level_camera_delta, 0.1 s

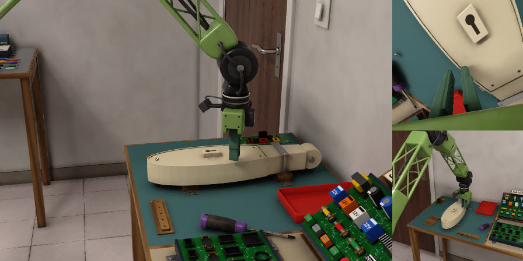R 94 532 1189, 0 100 0, 20 0 98, 15. Base. Camera 1414, 0 36 93, 100 0 0

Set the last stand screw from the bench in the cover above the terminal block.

R488501479500541500500 B500500500
